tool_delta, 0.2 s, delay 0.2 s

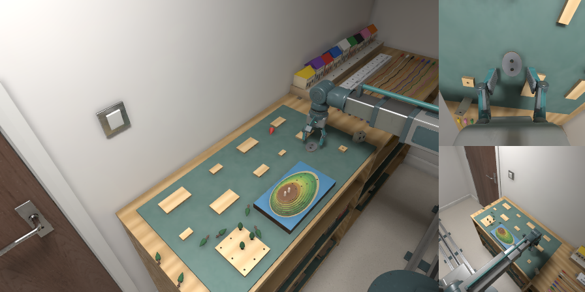R 332 809 893, 0 100 0, -85 0 53, 58. Base. Camera 1696, -5 68 74, 100 7 0

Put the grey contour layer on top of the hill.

R501500532500500500496 B500500500
